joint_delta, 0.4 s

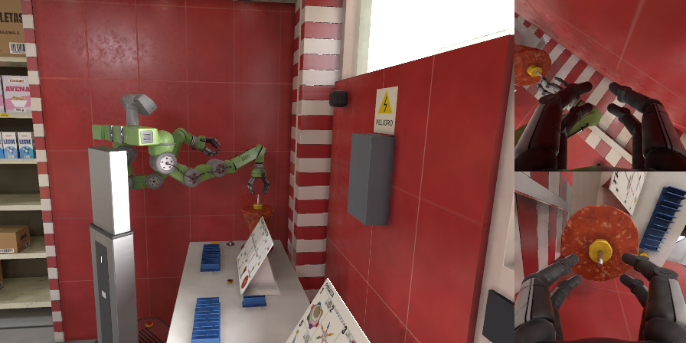R joints 12 57 33 21 58 -146 -107, 672 -329 382, -1 -1 -100, -89 45 1, 62, tips 19 -39 147, 18 39 146, -18 39 146, -18 -39 146. L joints -41 -3 85 75 14 -109 -106, 544 -84 638, 89 -30 -35, 45 38 81, 23, tips 19 19 146, 18 -20 147, -18 -20 147, -18 20 147. Torso joints 768. Base. Camera -835 -1679 864, 73 66 -17, 67 -74 1

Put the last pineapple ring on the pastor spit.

R458467623438559429600501t500500500i500500500m500500500r500500500 L501496498504499503499501t500500501i500500500m500499500r500500500 T503 B500500500
